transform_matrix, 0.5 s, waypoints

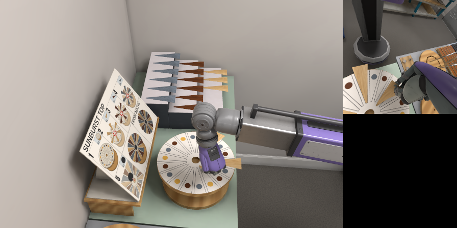R 622 -42 230, 21 -38 -90, -53 73 -43, 0, tips 15 43 121, 24 54 121, 6 53 122, -8 28 64, -17 31 56. Base. Camera 633 624 1109, 12 -71 -69, -99 -13 -4
matrix: -0.823 -0.528 0.208 0.622 -0.565 0.733 -0.377 -0.042 0.047 -0.428 -0.903 0.230; gripper: 0.000; thumb: 0.015 0.043 0.121; index: 0.024 0.054 0.121; middle: 0.006 0.053 0.122; ring: -0.008 0.028 0.064; little: -0.017 0.031 0.056
base: 0.000 0.000 0.000

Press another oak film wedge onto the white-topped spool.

matrix: -0.824 -0.528 0.207 0.615 -0.565 0.736 -0.374 -0.031 0.045 -0.425 -0.904 0.218; thumb: 0.016 0.054 0.116; index: 0.022 0.049 0.119; middle: 0.005 0.045 0.118; little: -0.016 0.030 0.057
